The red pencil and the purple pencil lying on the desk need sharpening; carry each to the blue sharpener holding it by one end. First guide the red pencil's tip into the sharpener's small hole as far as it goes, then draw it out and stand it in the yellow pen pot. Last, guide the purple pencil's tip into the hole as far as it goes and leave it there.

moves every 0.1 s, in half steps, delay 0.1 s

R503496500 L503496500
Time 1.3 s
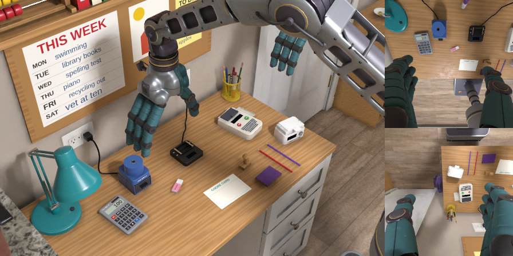C541 R608732625500600500428500431202t500381732i537616735m500616735r463616735e698593580 L487742531500600501572499570202t500620732i537383734m500383734r463383734e562603464

Ri500504499r500504499
Ri500517493r500517493
R501498498i500527487r500527487 L502496497
Ri500536478r500536478
hold
Ri500518487r500518487
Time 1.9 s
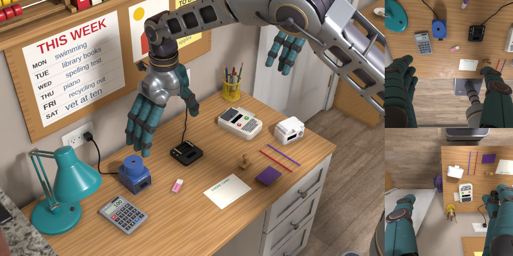C541 R608732625500600500428500431202t500381732i537653715m500616735r463653715e698593580 L487742531500600501572499569202t500620732i537383734m500383734r463383734e562603464

Ri500510493r500510493
Ri500506495r500506495
Rt500501500
R501498488t500506500m500494500 L505496491
R501502476t500511500i500501499m500489500r500501499 L509494479
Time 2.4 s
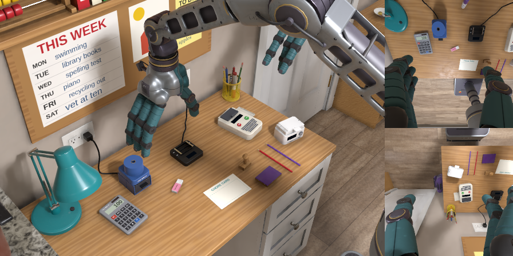C541 R608733624500600500428500431202t500382732i537663707m500615735r463663707e698593580 L487742530501600500572499570202t500620732i537383734m500383734r463383734e562602463

R497510455500498500500t500511500m500489500 L514492460
R495516435t500510499m500489499 L520488442
R493520421500498500500t500507500m500489500 L524486430
R493520418t500506500m500489500 L526486429
R495520419500496500500t500506500m500488500 L526488429
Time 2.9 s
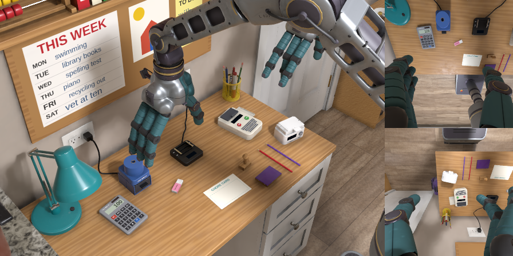C541 R606737609500600500429500430172t500396732i537664707m500597735r463664707e696591577 L491740517500600501572500569202t500620732i537383734m500383734r463383734e565596456

R493522421t500507500m500489500 L524488430
R495524422499496502500t500508500m500489500 L524488430
R495524422t500508500m500488500 L524488430
R495524422497496500500t500508500m500488500 L526488431
R494528424t500509499m500488500 L526488429
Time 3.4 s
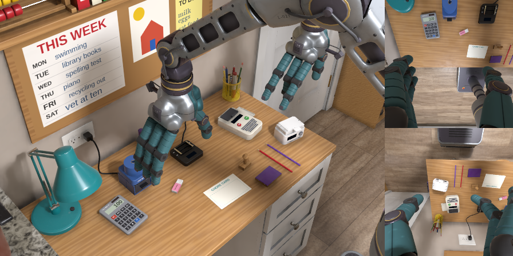C541 R603745586500600501431501428141t500408732i537664707m500577735r463664707e690588572 L497738496499600501572499569202t500620732i537383734m500383734r463383734e572585440

R494534427499496502500t500509499m500488500 L526488429
R494540429499496502500t500510500m500488500 L524488430
R497548439499496502500t500510500m500488500 L526486431
R499558446499496502500t500510500m500488500 L526486431
R499564456499496502500t500510500m500488500 L526488431
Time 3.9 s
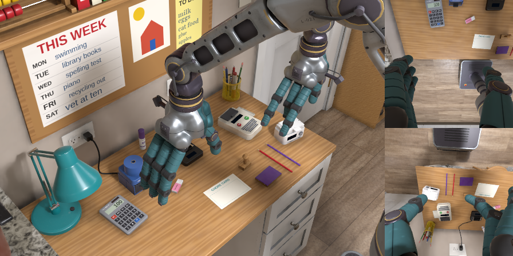C541 R601758568500600501433501426109t500422732i537664707m500559735r463664707e678590569 L503735477499600501572500569202t500620732i537383734m500383734r463383734e579578429

R500570467499496502500t500510500m500488495 L526488431
R500574477499496502500t500510500m500488488 L526488429
R502578484t500512500m500489483 L527488430
R501578488t500512500m500488482 L526488431
R502578494500498503500t500512500m500489488 L524488430
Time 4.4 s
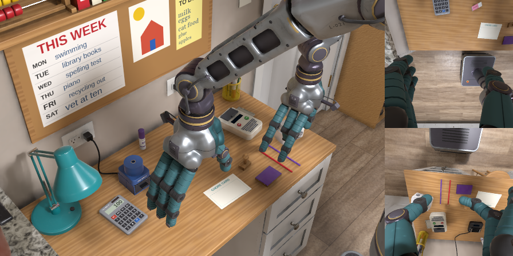C541 R600780561501600500434501424073t500437732i537664707m500538717r463664707e663601570 L509733457499600501572500569202t500620732i537383734m500383734r463383734e587573418

R502578497500496503500t500512498m500490494 L525488433
R503578500t500512491m500492498 L525488436
R503578500t500512485m500494499e451556505 L520488449
R503578500t500511482m500495500e450558502 L514492466
R503576502t500511484m500495500e451556495 L508494483
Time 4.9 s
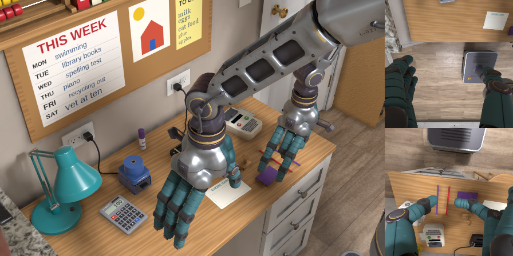C541 R600803560501600500436500423040t500457718i537664707m500526711r463664707e650616572 L514731442499600501572499569202t500620732i537383734m500383734r463383734e593570411

R502572504t500509490m500496500e452554490
R502558504t500507496 L503496500
R502536501t500505499
R503516500t500505501
Rt500504501 L506496499
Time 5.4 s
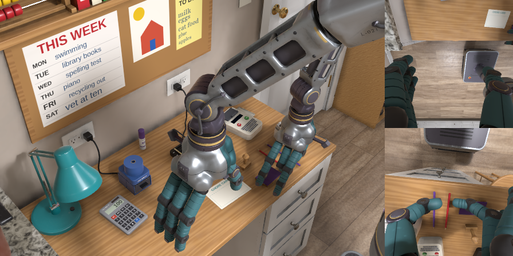C541 R600817560500600500436500423026t500468708i537664707m500522710r463664707e641626570 L514731442500600501572500570202t500620732i537383734m500383734r463383734e593570411

Rt500506500
Rt500506500
R502498501t500501499i500500501m500498499r500500501
Rt500502498i500494506m500494497r500494506
Rt500500499i500500501m500499500r500500501
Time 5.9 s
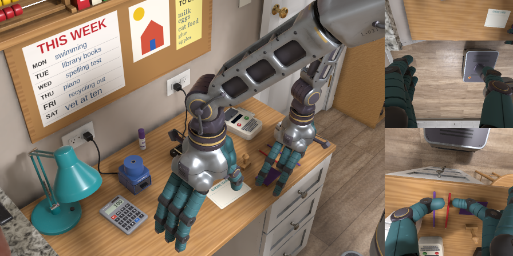C541 R600817561500600500436500423018t500474707i537663708m500520709r463663708e641626570 L514731441500600500572500570202t500620732i537383734m500383734r463383734e593570411

R503496500t500503499i500496503m500497499r500496503 L506492499
Rt500499501i500503497m500503501r500503497
Rt500501501i500505496m500503501r500505496
R503496500i500506494r500506494
Ri500504496r500504496
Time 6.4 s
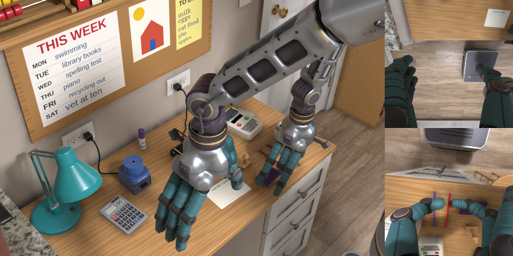C541 R600817561500600500436500423018t500475708i537663708m500521710r463663708e641626570 L514731441500600500572500570202t500620732i537383734m500383734r463383734e594570410

hold
R503502500
R502506497
R501508496
R501508496500498500500
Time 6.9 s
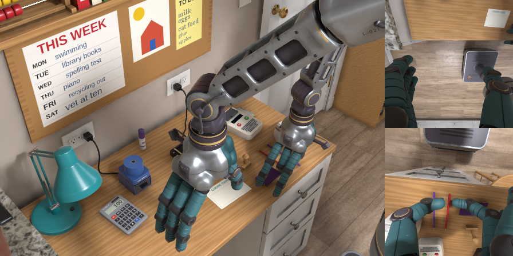C541 R600818560500600500436500423018t500475708i537664706m500522710r463664706e640627569 L514731441500600500572500570202t500620732i537383734m500383734r463383734e594570410

R500506497
R500506497
R501506498
R503508500
R503508500
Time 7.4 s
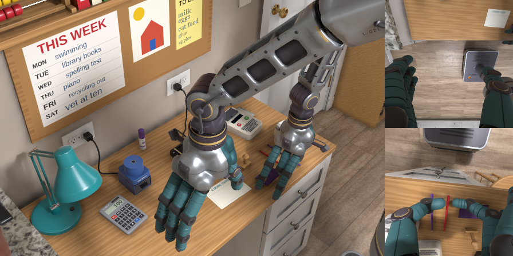C541 R599821560500600500436500423018t500475708i537664706m500522710r463664706e638629569 L514731441500600500572500570202t500620732i537383734m500383734r463383734e594570410

R503508500
R503506500
R503506500
R503506500
R503506500
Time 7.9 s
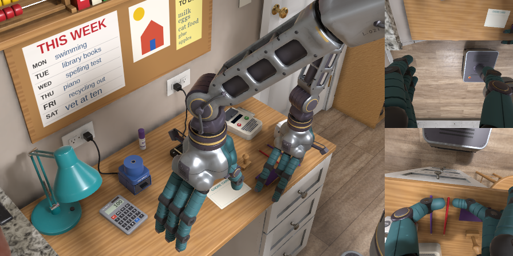C541 R600824560500600500436500423018t500475707i537664706m500522710r463664706e637631568 L514731441500600500572500570202t500620732i537383734m500383734r463383734e594570410

R503496500
R503496500t500500501
hold
hold
hold
hold
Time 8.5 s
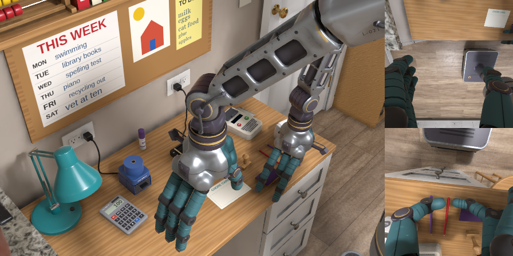C541 R600823560500600500436500423018t500476708i537664706m500522710r463664706e637631568 L514731441500600500572500570202t500620732i537383734m500383734r463383734e594570410

R501500498t500502500m500498500
Rt500505500m500496500
Rm500496500
Rt500504500m500496500
Rt500504500m500496500
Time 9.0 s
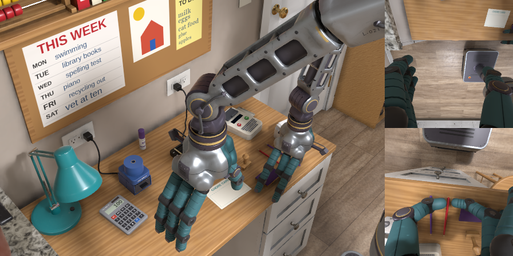C541 R600824560500600500436501423011t500479708i537664706m500518710r463664706e636631568 L514731441500600500572500570202t500620732i537383734m500383734r463383734e594570410

Rt500504500m500496500
Rt500504500m500496501
Rt500504500m500496501
R503498500498500503500t500504500m500495500
R503498500496500505500t500500499m500498499
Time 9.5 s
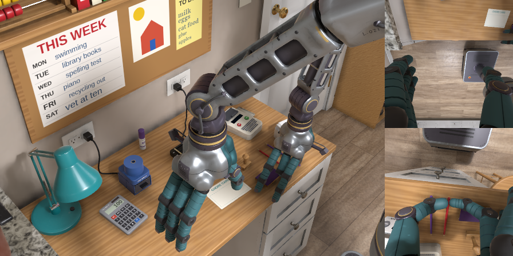C541 R599824560500600500437500423001t500484708i537664706m500513711r463664706e637631568 L514731441500600500572500570202t500620732i537383734m500383734r463383734e594570410

R504498501495500503500t500501498i500495505m500496497r500495505
R504496501495500503500t500503498i500491508m500494497r500491508
R504496501495500503500m500495498
R504492501495500503500i500496503r500496503
R503466500i500497502r500497502
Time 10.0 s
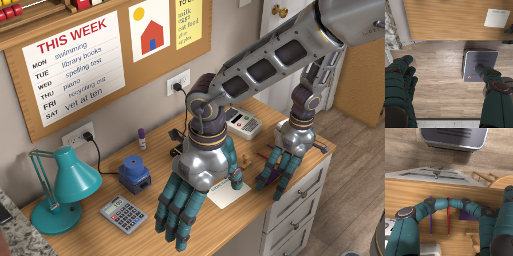C541 R600823560497600496437495423000t500484708i537656714m500511710r463656714e641631573 L514731441500600500572500570202t500620732i537383734m500383734r463383734e594570410

R503442500t500504498i500495504m500495497r500495504
R501454498i500492505m500494497r500492505
Rt500505498i500492505r500492505
Rt500505497i500493505m500493496r500493505
R502498501t500506497i500492505m500492496r500492505
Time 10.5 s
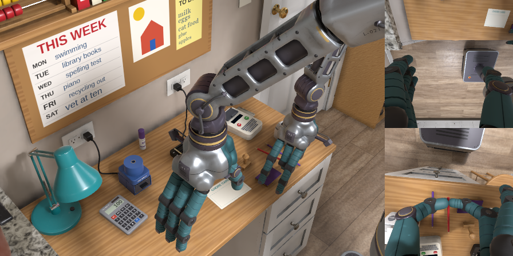C541 R600815559496600495437494423000t500484708i537647720m500511710r463647720e646626575 L515731441500600501572500570202t500620732i537383734m500383734r463383734e594570410

R503492500i500492505m500491495r500492505
R503476500i500495503m500490495r500495503
R501458498499502502500t500507496m500489494
R495430493493508502500
R486408486486512505500t500508495i500499500m500488493r500499500
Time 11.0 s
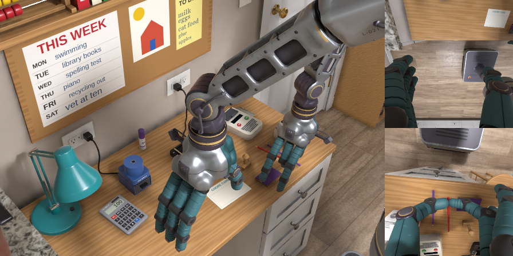C541 R599809559496600495436493424000t500485708i537639725m500511711r463639725e652620577 L514731441500600500572499570202t500620732i537383734m500383734r463383734e594570410

R477398484483516505500
R469400481479520504500t500509495i500498501m500487493r500498501
R461404475475522506500i500497502m500486492r500497502
R454410474474522507500
R446414475474522507500t500510494i500496502m500485491r500496502
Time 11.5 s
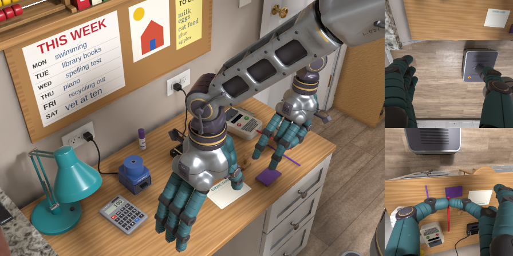C541 R590783553488597481424479438000t500485708i537636726m500511711r463636726e673612585 L514731441500600500572499570202t500620732i537383734m500383734r463383734e594570411

R439420475472524506500i500496502m500484490r500496502
R433426473471524508500t500511493i500496502m500483490r500496502
R425434472471524511500i500496502r500496502
R420442473471526511500t500512492i500496502m500482489r500496502
R417448473470526509500i500495502r500495502
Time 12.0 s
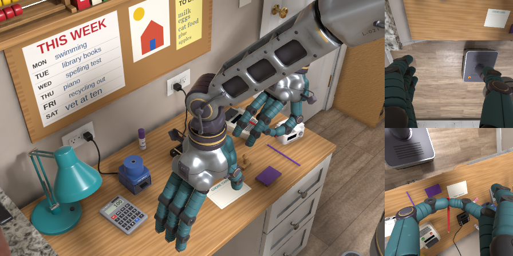C541 R571763546475590464415462463000t500485708i537631729m500511711r463631729e679615591 L514731441500600500572499570202t500620732i537383734m500383734r463383734e594570410

R411454474471526511500
R407460476471528511500i500496502r500496502
R406466477471528511500e489568530
R405468479472528513500
R404472480473528515500
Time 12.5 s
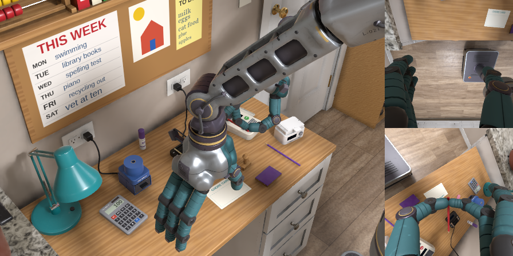C541 R546752539459578452412452496000t500485708i537625732m500511711r463625732e675628596 L514731441500600500572500570202t500620732i537383734m500383734r463383734e594570410

R402476482473528515500
R403480485473528512500
R403482487473528512500
R402486489475530513500
R406488490473530515500
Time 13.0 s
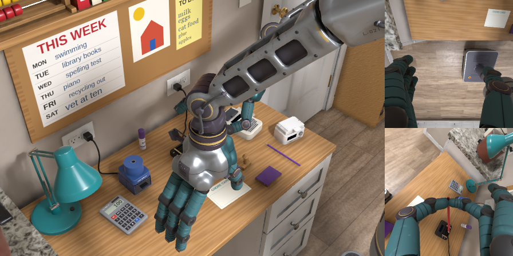C541 R518746535442562447419448529000t500485708i537625732m500511711r463625732e667645598 L514731441500600500572500570202t500620732i537383734m500383734r463383734e594570410

R409488492473530515500
R408490497475530513500
R412492499473530512500
R416494500473530512500
R422494502475532513500
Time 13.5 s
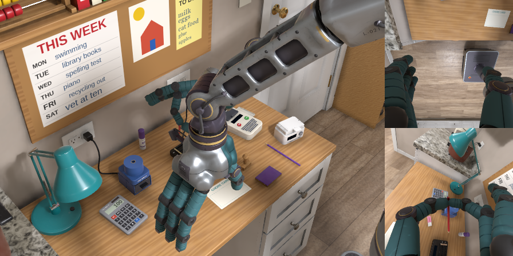C541 R492744534424544452435454560000t500485708i537625732m500511711r463625732e658666597 L514731441500600500572500570202t500620732i537383734m500383734r463383734e594570410

R424496504475532513500
R428498507475532513500
R434500509473530512500
R442500513473530512500
R446502514473532512500
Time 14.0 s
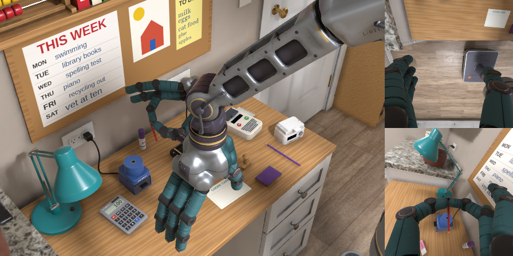C541 R470743536411528465457467584000t500485708i537625732m500511711r463625732e652690592 L514731441500600500572500570202t500620732i537383734m500383734r463383734e594570410

R450506515475532513500
R458510515475530513500
R466514521473530512500
R473516522473530512500
R480518522476530511500
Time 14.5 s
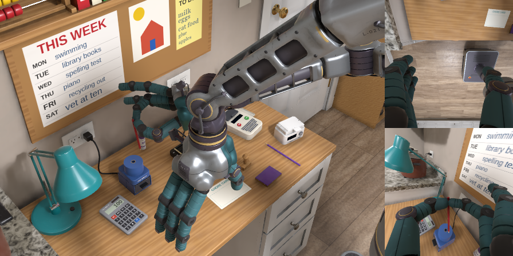C541 R457746541402515484482486597000t500485708i537625732m500511711r463625732e650720580 L514731441500600500572500570202t500620732i537383734m500383734r463383734e594570410

R487522520477528510500e499618420
R494520518483522509500e497578439
R499512512488516509500e495544461
hold
hold
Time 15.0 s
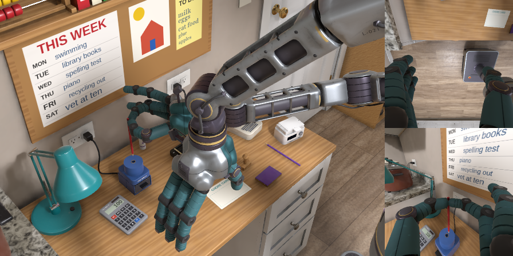C541 R454750546400507500500501600000t500485708i537625732m500511711r463625732e650734570 L514731441500600500572500570202t500620732i537383734m500383734r463383734e594570410

hold
hold
hold
R503494500
R504492498
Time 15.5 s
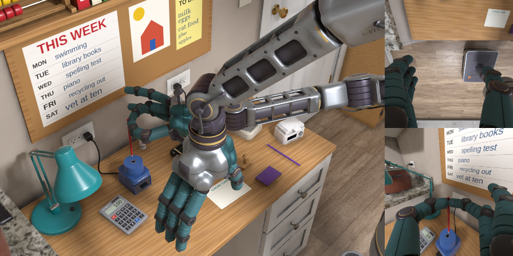C541 R454750546400507501501501600000t500485708i537625732m500511711r463625732e650735569 L514731441500600500572500570202t500620732i537383734m500383734r463383734e594570410

hold
hold
hold
R504500498
R507504495e497500498
R507506495e497500498
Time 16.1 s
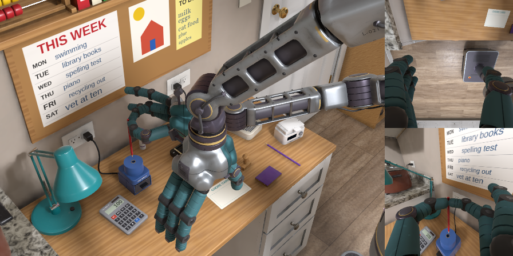C541 R454751545400507501501501600000t500485708i537625732m500511711r463625732e650735570 L514731441500600500572500570202t500620732i537383734m500383734r463383734e594570410

R507506495e495500496
R505506497e495498496
R503504500e495498496
hold
hold
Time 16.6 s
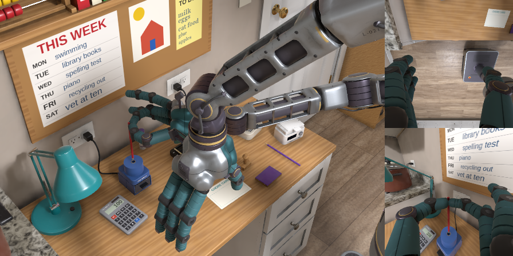C541 R455754545400507501501501600000t500485708i537625732m500511711r463625732e650735570 L514731441500600500572500570202t500620732i537383734m500383734r463383734e594570410

hold
hold
R506496499
R506498499e496494499
R504502501e493492499
R503504500e492496497
